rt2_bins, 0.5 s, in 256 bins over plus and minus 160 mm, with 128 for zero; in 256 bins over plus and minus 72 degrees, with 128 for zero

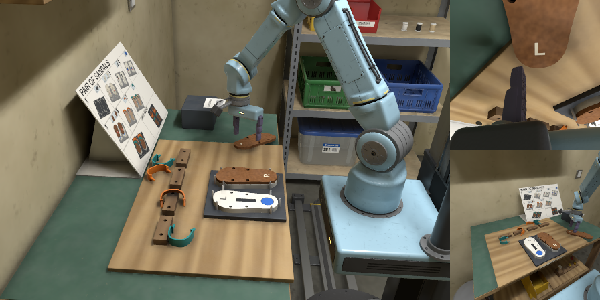R 439 -217 63, 0 13 -99, -85 53 7, 70. Camera 412 987 718, 5 -86 -52, -100 -6 2

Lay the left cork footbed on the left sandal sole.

0 132 115 117 129 131 114 6
